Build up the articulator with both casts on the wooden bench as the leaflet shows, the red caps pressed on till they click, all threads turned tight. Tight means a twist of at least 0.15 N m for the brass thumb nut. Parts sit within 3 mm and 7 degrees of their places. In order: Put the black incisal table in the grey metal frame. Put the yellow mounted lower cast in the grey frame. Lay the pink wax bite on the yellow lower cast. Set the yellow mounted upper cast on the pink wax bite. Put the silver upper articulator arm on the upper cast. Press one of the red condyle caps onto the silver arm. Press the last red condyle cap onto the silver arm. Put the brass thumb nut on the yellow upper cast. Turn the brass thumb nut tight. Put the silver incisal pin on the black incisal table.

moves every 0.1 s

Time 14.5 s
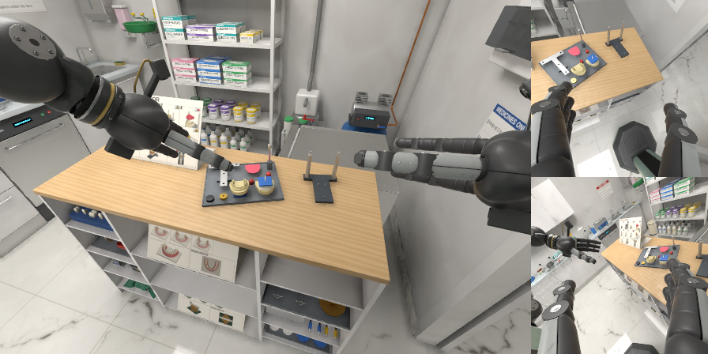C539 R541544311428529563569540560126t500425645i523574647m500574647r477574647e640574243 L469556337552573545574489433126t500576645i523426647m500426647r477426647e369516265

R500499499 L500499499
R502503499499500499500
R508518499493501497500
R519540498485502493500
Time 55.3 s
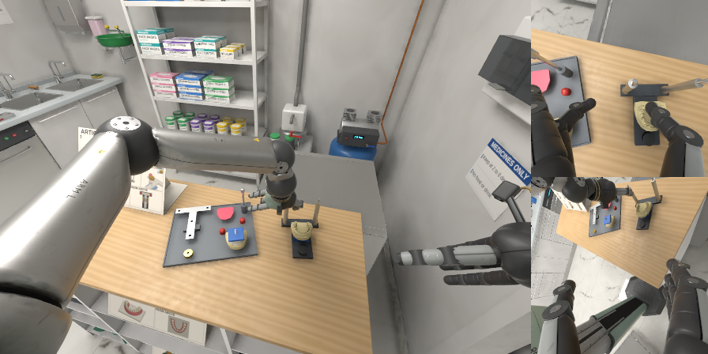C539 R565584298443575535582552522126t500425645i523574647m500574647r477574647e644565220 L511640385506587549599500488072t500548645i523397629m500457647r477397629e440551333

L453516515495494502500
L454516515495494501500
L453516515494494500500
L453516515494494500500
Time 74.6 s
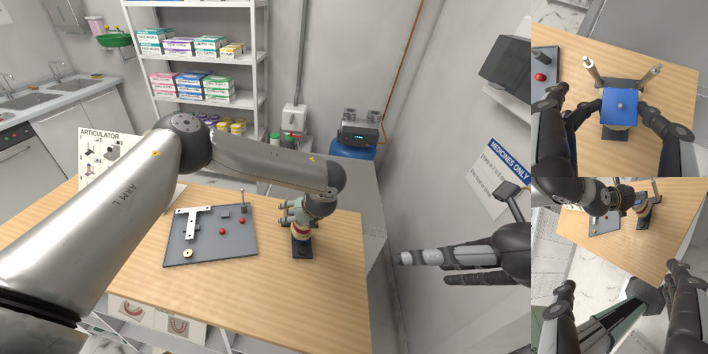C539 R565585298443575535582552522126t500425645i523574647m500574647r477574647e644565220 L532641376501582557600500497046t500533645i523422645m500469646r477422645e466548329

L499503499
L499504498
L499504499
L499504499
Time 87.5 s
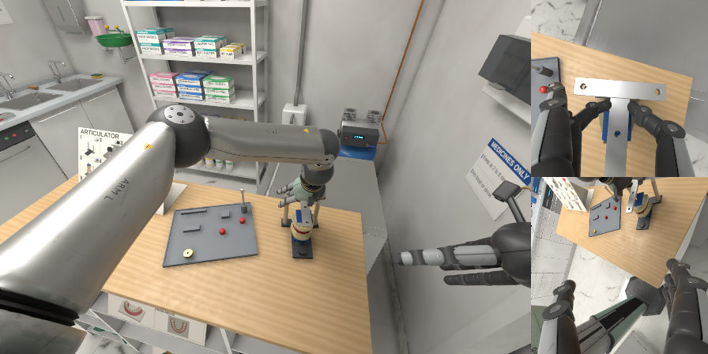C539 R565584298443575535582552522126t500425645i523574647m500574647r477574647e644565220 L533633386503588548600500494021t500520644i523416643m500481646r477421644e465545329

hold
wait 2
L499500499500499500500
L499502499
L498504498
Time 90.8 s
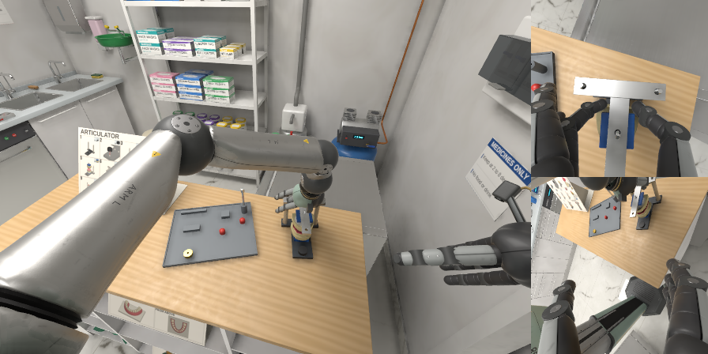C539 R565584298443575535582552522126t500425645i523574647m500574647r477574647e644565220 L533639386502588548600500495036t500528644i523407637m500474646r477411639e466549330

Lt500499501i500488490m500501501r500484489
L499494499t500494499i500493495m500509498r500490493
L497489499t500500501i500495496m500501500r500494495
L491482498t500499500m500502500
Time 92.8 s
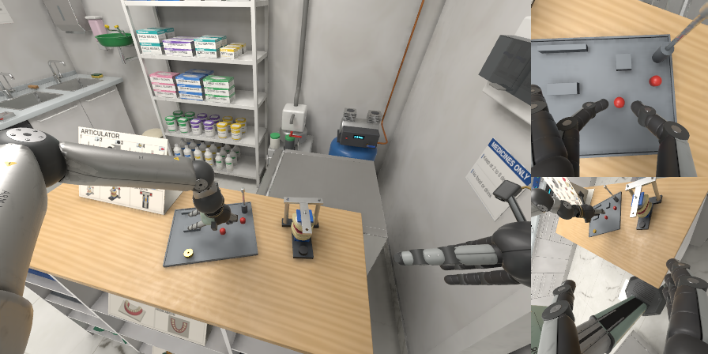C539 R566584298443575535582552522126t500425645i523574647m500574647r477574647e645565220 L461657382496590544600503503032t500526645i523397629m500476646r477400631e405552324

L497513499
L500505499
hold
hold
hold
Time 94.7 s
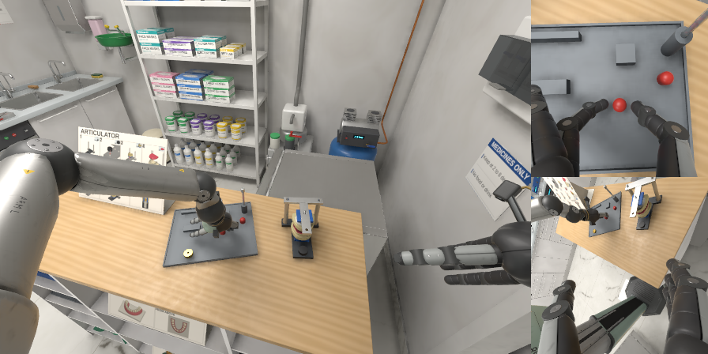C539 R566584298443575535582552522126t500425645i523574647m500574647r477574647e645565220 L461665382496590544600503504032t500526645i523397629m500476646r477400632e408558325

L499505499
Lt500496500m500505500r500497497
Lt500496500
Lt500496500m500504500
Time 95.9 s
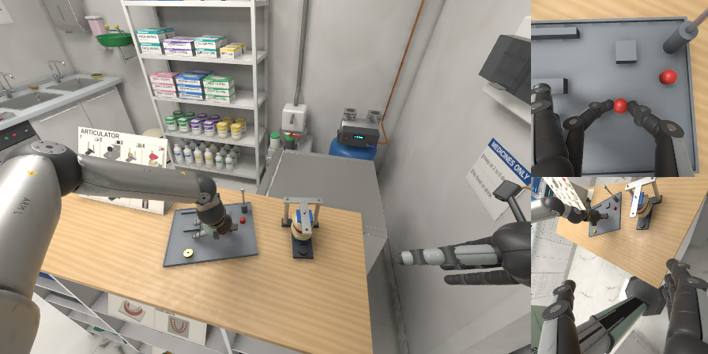C539 R566584298443575535582552522126t500425645i523574647m500574647r477574647e645565220 L461667382496590544600503504017t500519644i523404635m500485646r477406636e408558325

L500487499i500507505r500505503
L499484499i500507504
L499486499
L500491499i500505503r500497498
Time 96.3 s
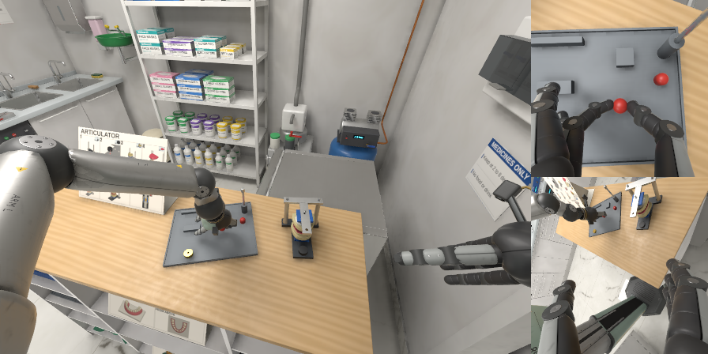C539 R566584298443575535582552522126t500425645i523574647m500574647r477574647e645565220 L461661382496590544600503504017t500519644i523413641m500485646r477415643e406555325

L500496499i500507504
hold
hold
L499493499
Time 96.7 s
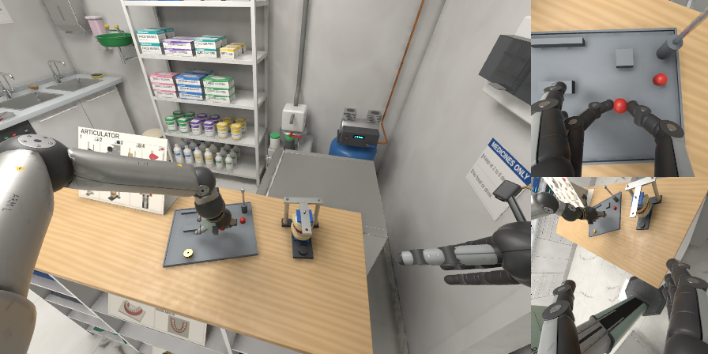C539 R566584298443575535582552522126t500425645i523574647m500574647r477574647e645565220 L461660381496590544600503504017t500519644i523419644m500485646r477415643e406555324

L500487499
L505478500500502500500
L512472501499506500500
L526468503500511500500e511482504
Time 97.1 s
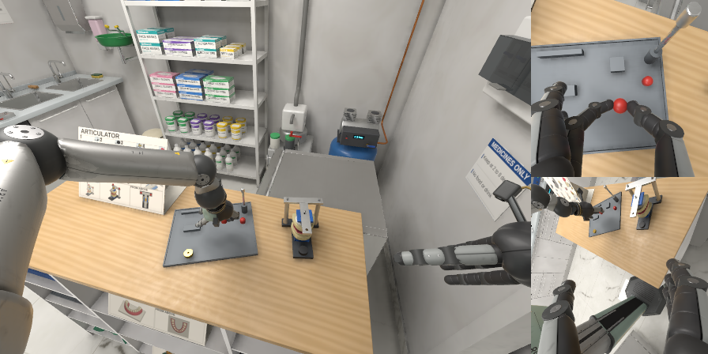C539 R566584298443575535582552522126t500425645i523574647m500574647r477574647e645565220 L464652382498590544600503500017t500519644i523420644m500485646r477415642e406551324

L538470504500516500500e517482506
L546474505500519500500
L549479506500521500500
L550481506500522500500
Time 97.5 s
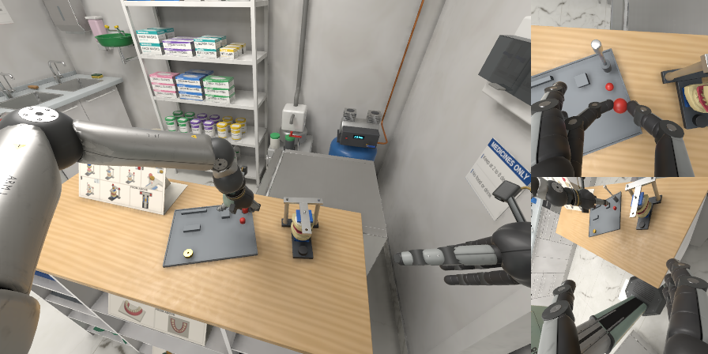C539 R566584298443575535582552522126t500425645i523574647m500574647r477574647e644565220 L486640385511590542595503469017t500519644i523420644m500485646r477415642e414545327

L550482506500522499500
L550482506500522499500
L549482506500522500500
L550482506500521500500
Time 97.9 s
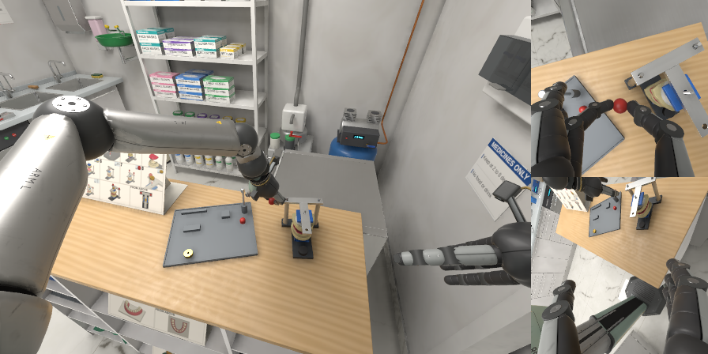C539 R566584298443575535582552522126t500425645i523574647m500574647r477574647e645565220 L508632388524590536580503439017t500519644i523420644m500485646r477415642e426542330

L551482506500521499500
L550483507500522499500
L549483507500522499500
L550486506500521499500
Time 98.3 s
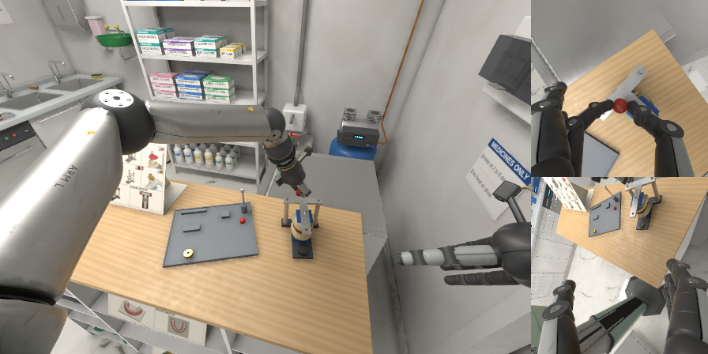C539 R566584298443575535582552522126t500425645i523574647m500574647r477574647e644565220 L531626390535590526556502417017t500519644i523420644m500485646r477415642e443540331

L548492506500521499500e553501497
L538505505500517500500e548505495
L527513503501512500500i500501500e537509495
L512516501501506499500
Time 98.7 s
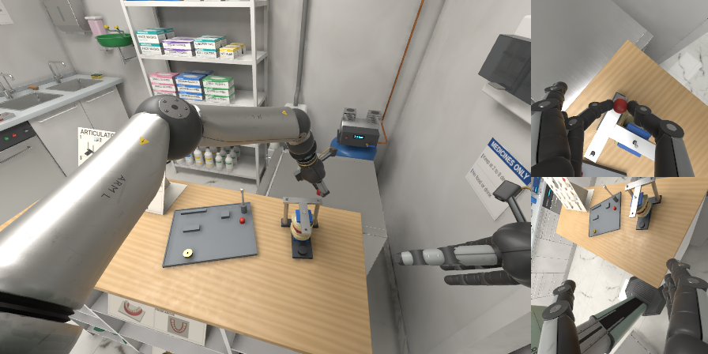C539 R565584298443575535582552522126t500425645i523574647m500574647r477574647e644565220 L546629392539590517535502406017t500519644i523421645m500485646r477415642e462541329

L501512500i500501500m500508497
L497506499i500501500
hold
hold
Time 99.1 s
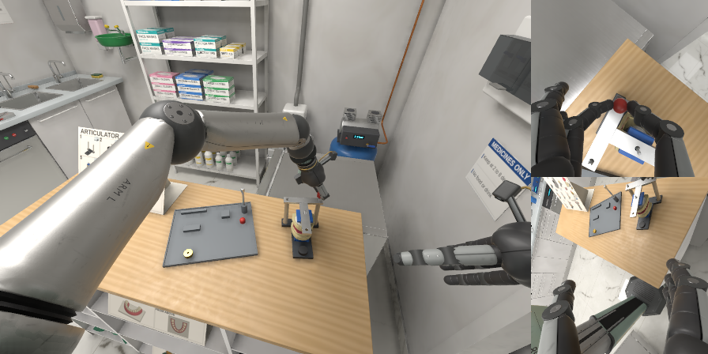C539 R565584298443575535582552522126t500425645i523574647m500574647r477574647e644565220 L547631392540590517535502406017t500519644i523422645m500484646r477415642e463543329

hold
hold
hold
hold
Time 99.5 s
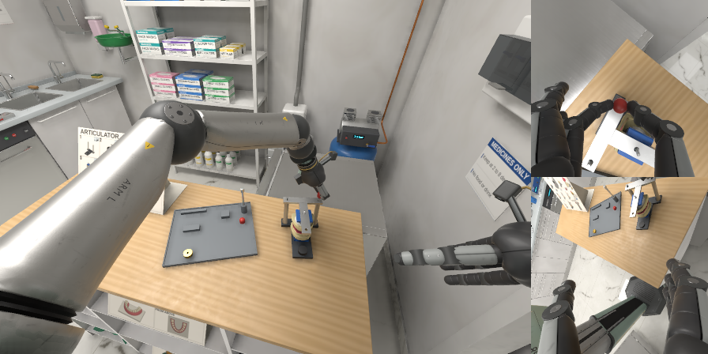C539 R565584298443575535582552522126t500425645i523574647m500574647r477574647e644565220 L547631392540590517535502406017t500519644i523422645m500484646r477414642e463543330

L497500498
L498501497
L499503498
L499504499
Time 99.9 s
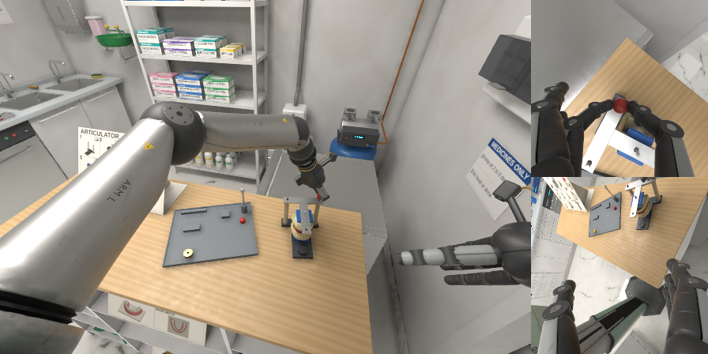C539 R565584298443575535582552522126t500425645i523574647m500574647r477574647e644565220 L547632392540590517535502406017t500519644i523422645m500484646r477414642e463544330

L498504499
L498504499
L498504499
L498504499
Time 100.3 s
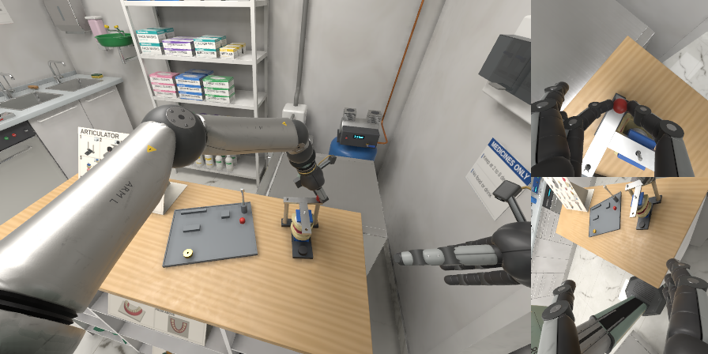C539 R565584298443575535582552522126t500425645i523574647m500574647r477574647e644565220 L546635392540590517535502406017t500519644i523422645m500484646r477414642e463545330

L499503498
L499503498
L499503499
L499499499t500493498m500510497
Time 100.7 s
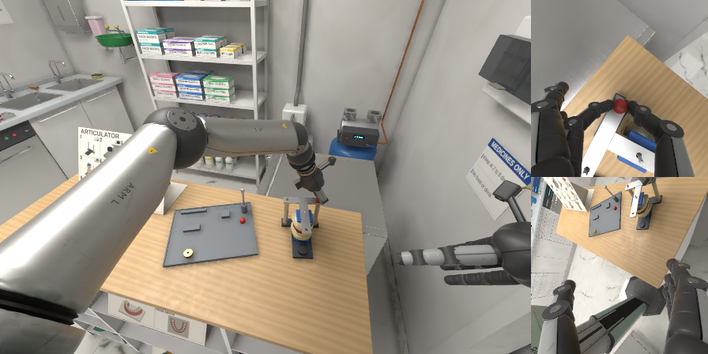C539 R565584298443575535582552522126t500425645i523574647m500574647r477574647e644565220 L547636392540590518535503406017t500519644i523422645m500484646r477414642e463546330

Lt500492497m500512496
L499499499
hold
Lm500513496
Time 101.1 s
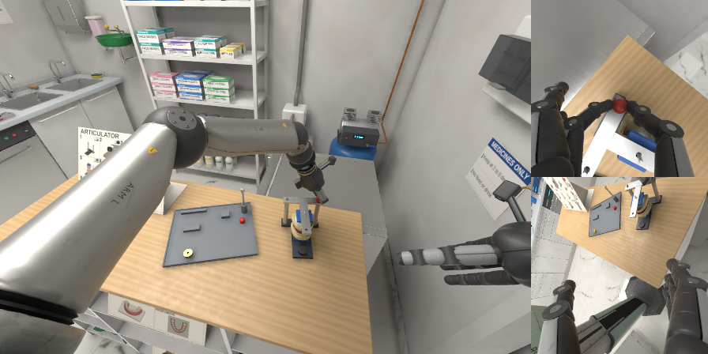C539 R565584298443575535582552522126t500425645i523574647m500574647r477574647e644565220 L547635392540590518535502406017t500519644i523422645m500484646r477414642e463546330

hold
hold
L499501499t500489496m500518492
L499502499t500488496m500519492
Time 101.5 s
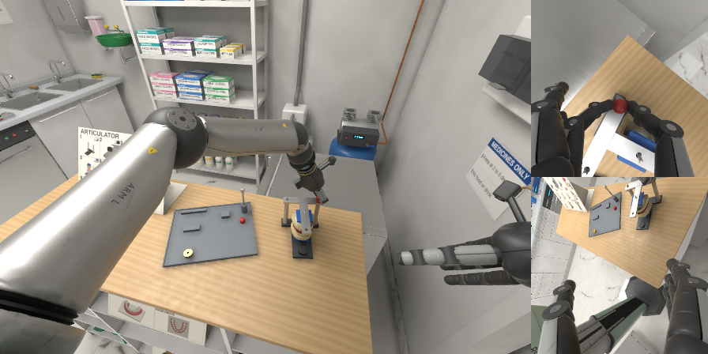C539 R565584298443575535582552522126t500425645i523574647m500574647r477574647e644565220 L547636392540590518535503406016t500519644i523422645m500485646r477414642e463546330

L499503498t500486495m500521491
L499505498t500483493m500525488
L499506499t500481491m500529485
L499507499t500478490m500533482
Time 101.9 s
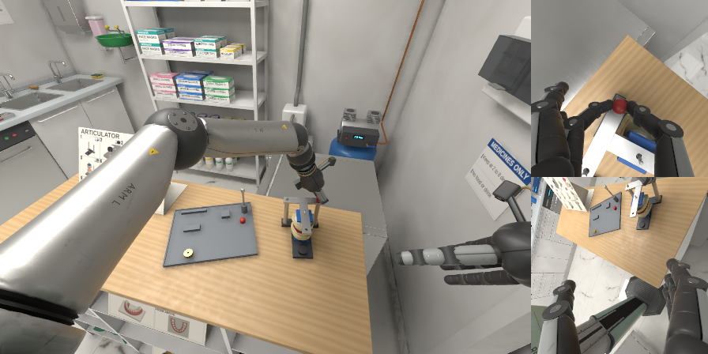C539 R566584298443575535582552522126t500425645i523574647m500574647r477574647e644565221 L547636393540590518535503406015t500518644i523422645m500485646r477414642e463546330

L498509499t500476488m500536479
L499509499t500474487m500539476
L499510499
L499512499
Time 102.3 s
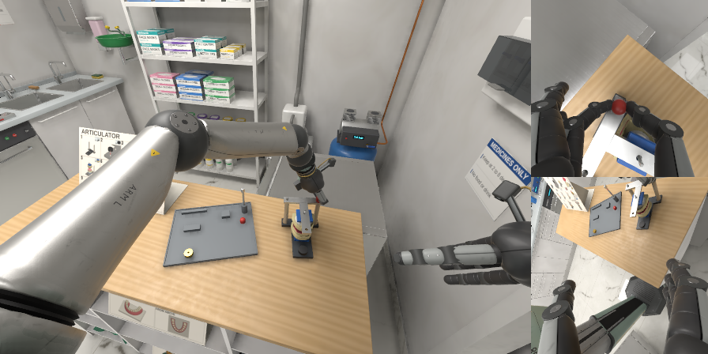C539 R566584298443575535582552522126t500425645i523574647m500574647r477574647e645565221 L547637393541590518535503406014t500517643i523422645m500485646r477414642e464547331

L499500500500500500500m500540476
hold
hold
hold
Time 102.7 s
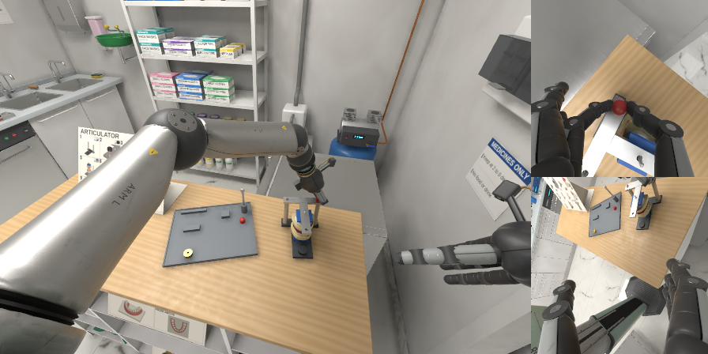C539 R565584298443575535582552522126t500425645i523574647m500574647r477574647e644565221 L547637392541590518535503406014t500517643i523422645m500485646r477414642e463547330

hold
hold
L498497499499500501500
L498495499
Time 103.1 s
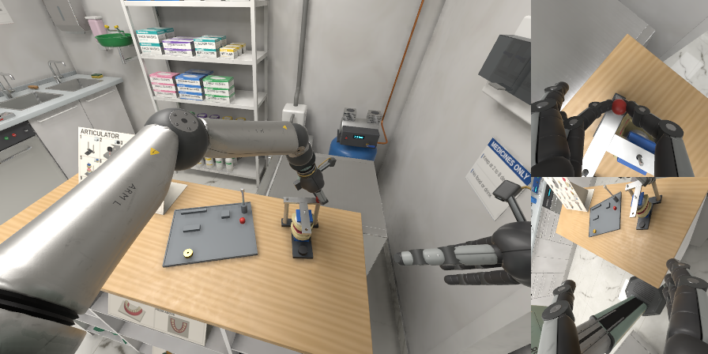C539 R565584298443575535582552522126t500425645i523574647m500574647r477574647e644565220 L547637392540590517535502406014t500517643i523422645m500485646r477414642e464546330

Lt500477489i500501501m500537477
Lt500476489m500538476
Lt500475488m500540475
hold
Lt500480491m500532483r500498499
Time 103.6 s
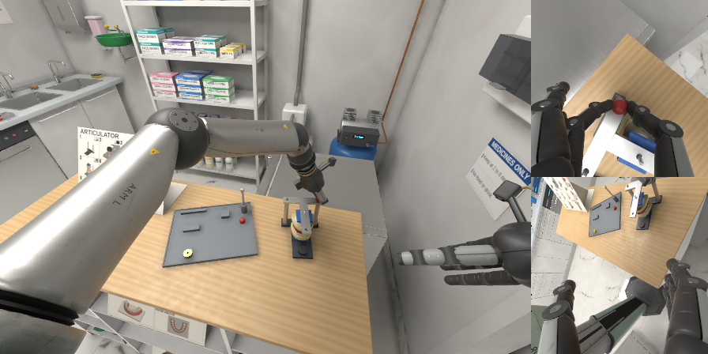C539 R565584298443575535582552522126t500425645i523574647m500574647r477574647e644565220 L546636392540590517535502406014t500517643i523423646m500485646r477414642e464546330

L499495499t500493498m500512496r500499500
Lt500501500m500500501
L499495499m500500499
Lt500500499m500500499
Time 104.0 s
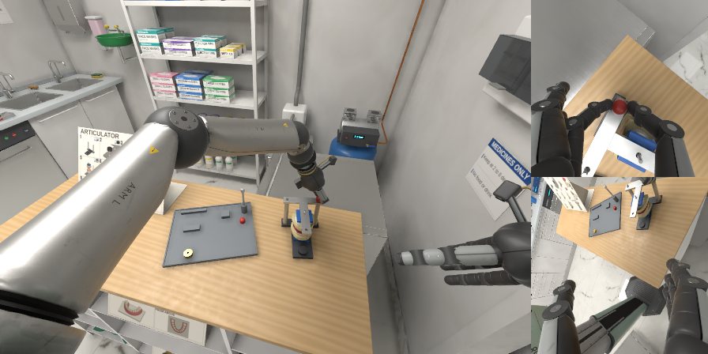C539 R565584298443575535582552522126t500425645i523574647m500574647r477574647e644565220 L547635392540590517535502406019t500520644i523423646m500483647r477414642e464546330

Lt500500499m500500499
Lt500502499i500498499m500498499r500498499
Lt500507500i500490495m500493499r500493495
Lt500507501i500486492m500493500r500494496
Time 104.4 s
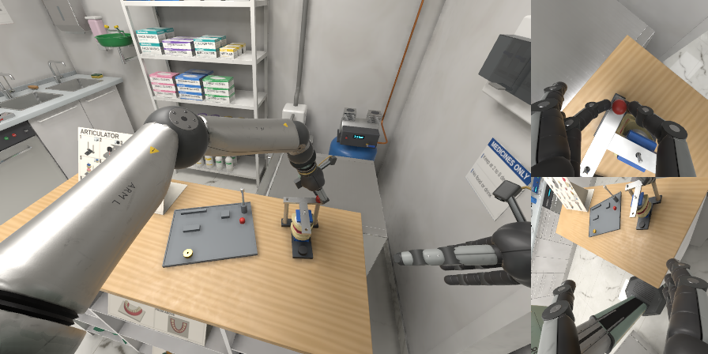C539 R565584298443575535582552522126t500425645i523574647m500574647r477574647e644565220 L547635392540590517535502406026t500523643i523417643m500479646r477411640e464546330

Lt500505501i500482488m500495500r500490492
Lt500502501i500487491r500489491
Li500490493r500492494
Li500494495r500494495
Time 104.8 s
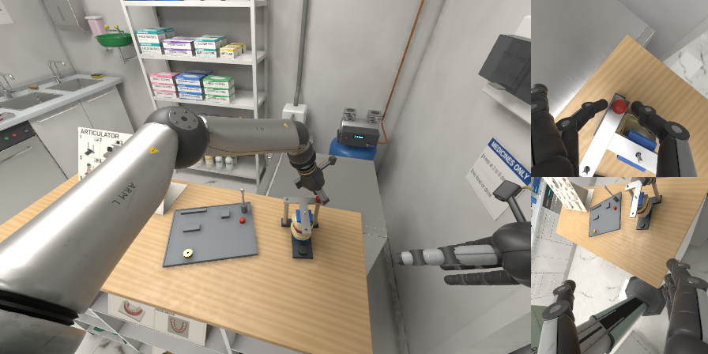C539 R565584298443575535582552522126t500425645i523574647m500574647r477574647e644565220 L547635392540590517535502406033t500526644i523401632m500475646r477400631e464546330

L498499499i500496497m500500501r500497497
L497499499r500498498
Li500498499
hold
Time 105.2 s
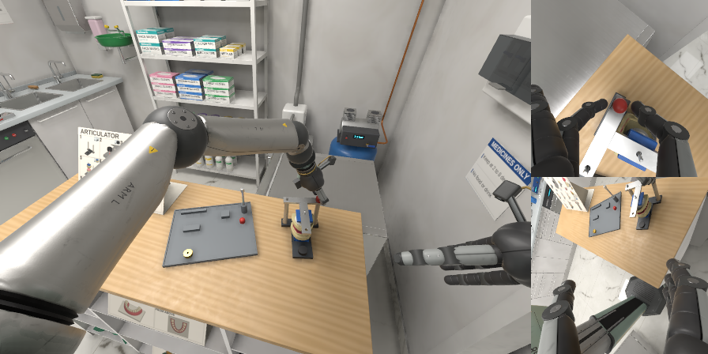C539 R565584298443575535582552522126t500425645i523574647m500574647r477574647e644565220 L546635392540590517535502406033t500526645i523398630m500475647r477398629e463546330

L499499498
Li500499499
L499496499i500498498
L498491499
L493484499501498500500
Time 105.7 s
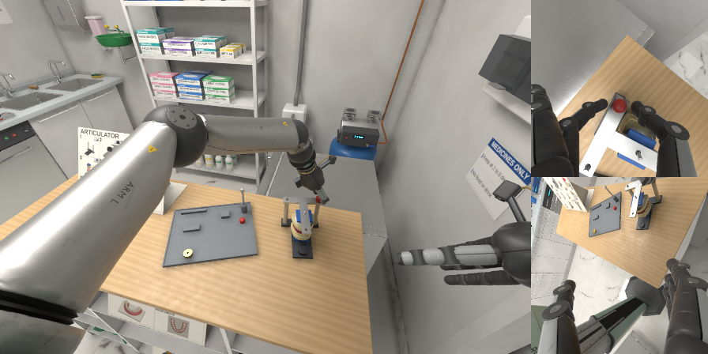C539 R565584298443575535582552522126t500425645i523574647m500574647r477574647e644565220 L546634392540590517535502406033t500526645i523399631m500475647r477398629e463545330

L485478498501494500500
L475480498500490499500
L464488499500485499500
L458498500500482500500
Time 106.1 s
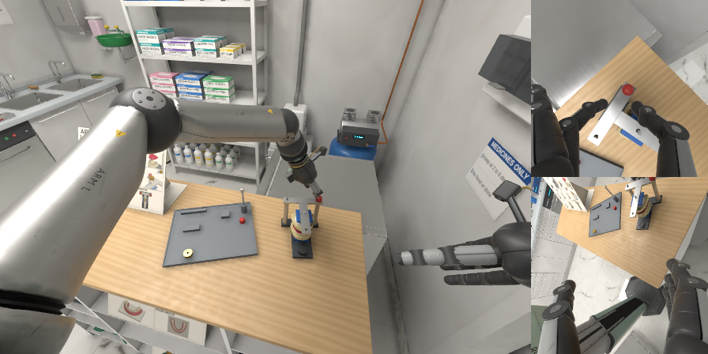C539 R565584298443575535582552522126t500425645i523574647m500574647r477574647e644565220 L537627392537590524549503413033t500526645i523399631m500475647r477398629e451538331

L456504500499481500500
L457508499499482500500
L457509499500482500500
L458509499500482500500
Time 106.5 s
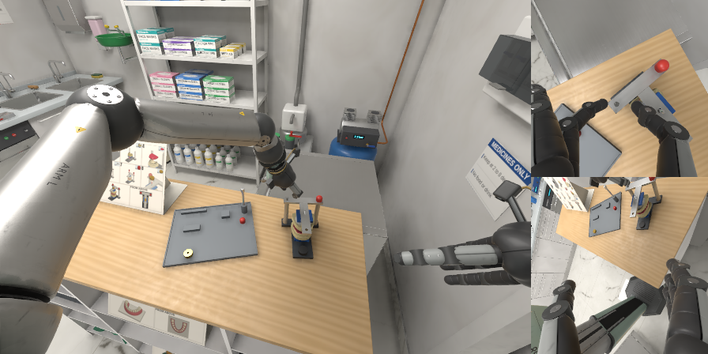C539 R566584298443575535582552522126t500425645i523574647m500574647r477574647e644565220 L520629392531590532568502427033t500526645i523399631m500475647r477398629e437538331

L457509500500482500500
L458509500500482500500
L457510500500481501500
L457513500500481501500
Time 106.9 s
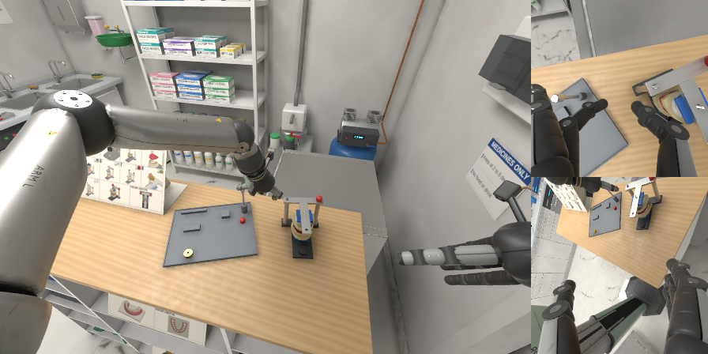C539 R566584298443575535582552522126t500425645i523574647m500574647r477574647e645565220 L500634393520590540588502452033t500526645i523399631m500475647r477398629e426540329

L457517500500481500500
L460524499500483500500
L464533500500485500500
L473539500500488500500
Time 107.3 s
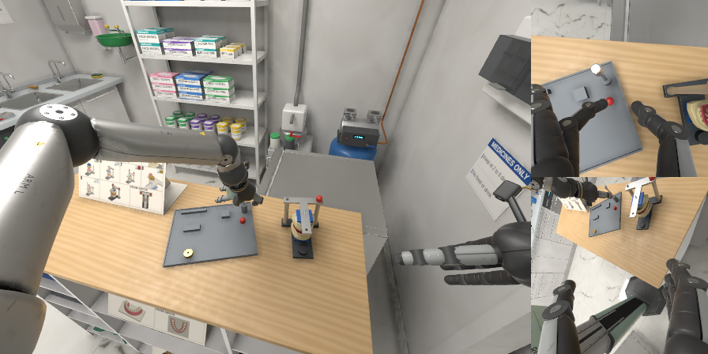C539 R566584298443575535582552522126t500425645i523574647m500574647r477574647e645565220 L483645394509590543597502476033t500526645i523399631m500475647r477398629e419546329

L485538500500493500500
L494529499
L498519498501499501500
L499510499
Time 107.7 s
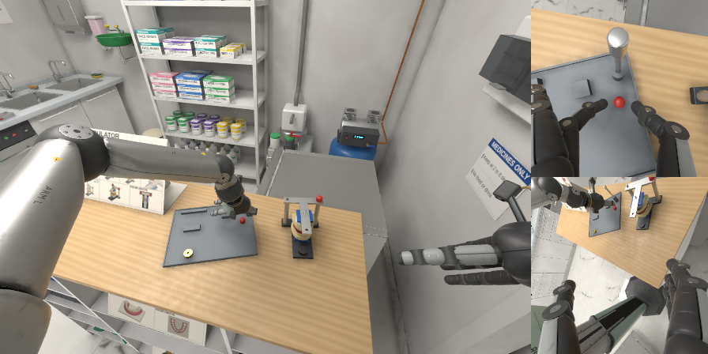C539 R566584298443575535582552522126t500425645i523574647m500574647r477574647e645565220 L478658394505590544598502483033t500526645i523399631m500475647r477398629e420553329

L500504498500500500500
hold
hold
hold
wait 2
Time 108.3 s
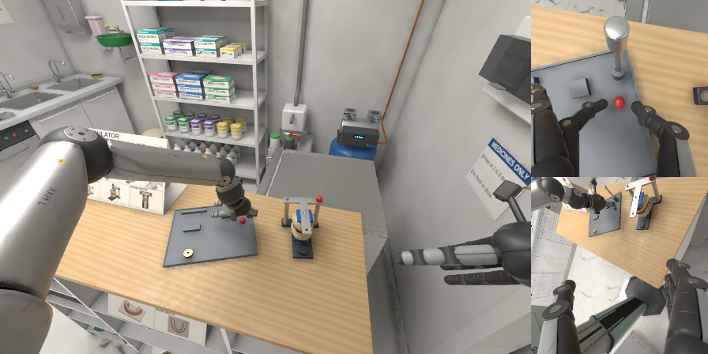C539 R566584298443575535582552522126t500425645i523574647m500574647r477574647e645565220 L479659394505590544598503483033t500526645i523399631m500475647r477398629e420554330

L500498500
hold
hold
hold
L499503499
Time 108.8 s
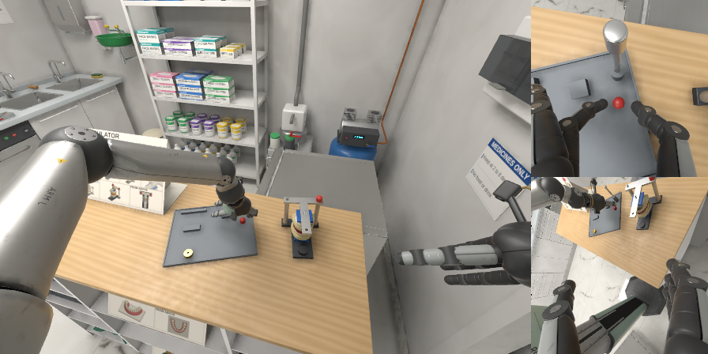C539 R566584298443575535582552522126t500425645i523574647m500574647r477574647e645565220 L479659394505590544598503483033t500526645i523399631m500475647r477398629e420554330

L499507499
L498513500
L498517500500501500500t500499500i500498498m500503499
L499514499t500496500m500506499
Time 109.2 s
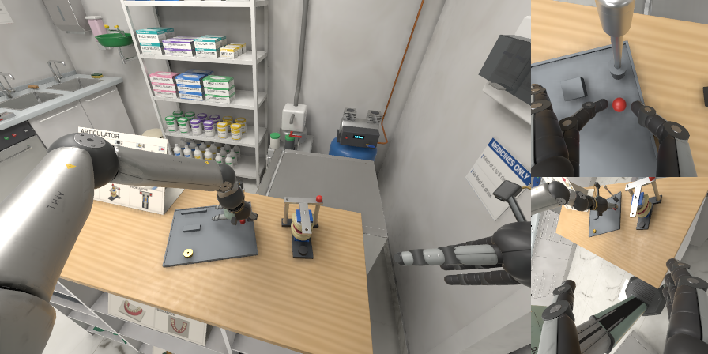C539 R566584298443575535582552522126t500425645i523574647m500574647r477574647e645565220 L479666394506590543598503482031t500526645i523399631m500477647r477398629e421557330

L499507499
Lt500496500m500504500
Lt500496500m500503500
Lt500496500
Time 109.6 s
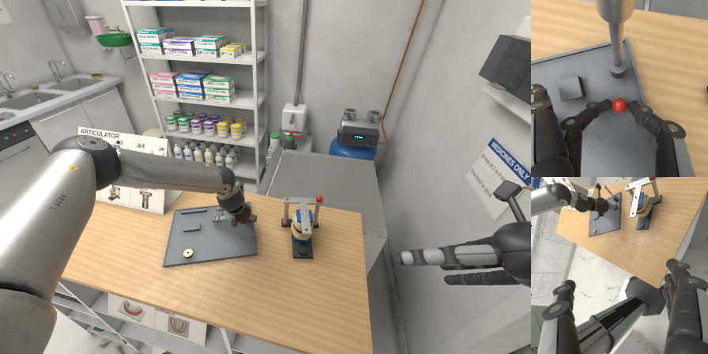C539 R566584298443575535582552522126t500425645i523574647m500574647r477574647e645565220 L479667394506590544598503482021t500521645i523400631m500482646r477398629e422558330

Lt500496500m500504500
Lt500496500m500504500
Lt500498500i500498498m500504499
Lt500493497i500501500m500512495r500504504
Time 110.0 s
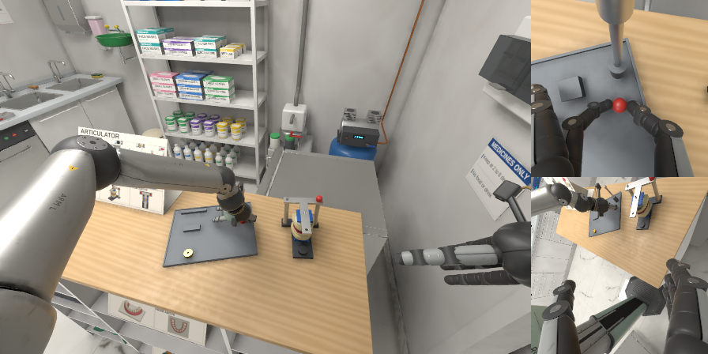C539 R566584298443575535582552522126t500425645i523574647m500574647r477574647e645565220 L479667394506590544598503482018t500519645i523400632m500483647r477398629e422558330

Lt500488495i500504503m500520491r500506505
Lt500486494i500505504m500521491r500506505
L500498499t500486494i500505503m500521491r500506505
L500495499t500486495i500503502r500506505
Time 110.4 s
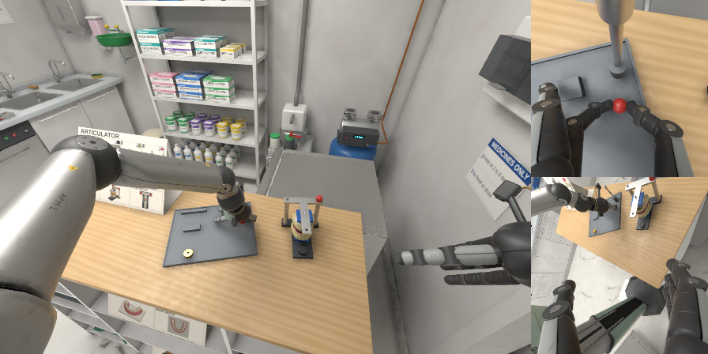C539 R566584298443575535582552522126t500425645i523574647m500574647r477574647e645565220 L479666394506590544598503482016t500518644i523410639m500484646r477404635e422558330

L499490499i500502501r500507505
L499486499e501490500
L499485499
L499488499i500497498r500504502
